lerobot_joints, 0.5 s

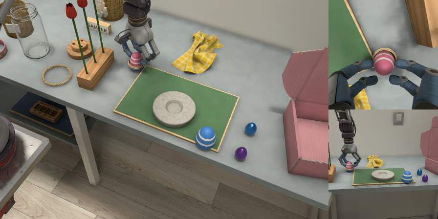R joints 17 41 107 -5 31 -83, 822 -172 34, 1 -5 -100, 34 94 -4, 41, tips 18 -26 131, 18 31 131, -18 20 128, -18 -20 128. Torso joints 363. Base. Camera 96 -550 767, 59 23 -78, 41 -91 4
{"j1.pos": 17.1, "j2.pos": 40.6, "j3.pos": 106.6, "j4.pos": -4.6, "j5.pos": 31.3, "j6.pos": -83.4, "grip.pos": 33, "thumb_x.pos": 18.2, "thumb_y.pos": -26.2, "thumb_z.pos": 131.5, "index_x.pos": 18.4, "index_y.pos": 30.8, "index_z.pos": 131.1, "middle_x.pos": -18.4, "middle_y.pos": 19.5, "middle_z.pos": 128.1, "ring_x.pos": -18.4, "ring_y.pos": -19.7, "ring_z.pos": 127.9, "t1.pos": 362.9, "forward.pos": 0.0, "left.pos": 0.0, "turn_left.pos": 0.0}

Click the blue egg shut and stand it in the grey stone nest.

{"j1.pos": 17.1, "j2.pos": 40.6, "j3.pos": 106.6, "j4.pos": -4.6, "j5.pos": 31.3, "j6.pos": -83.4, "grip.pos": 43, "thumb_x.pos": 18.1, "thumb_y.pos": -34.1, "thumb_z.pos": 133.3, "index_x.pos": 18.4, "index_y.pos": 36.4, "index_z.pos": 136.6, "middle_x.pos": -18.4, "middle_y.pos": 33.2, "middle_z.pos": 133.1, "ring_x.pos": -18.4, "ring_y.pos": -33.2, "ring_z.pos": 133.2, "t1.pos": 362.9, "forward.pos": 0.0, "left.pos": 0.2, "turn_left.pos": 0.0}
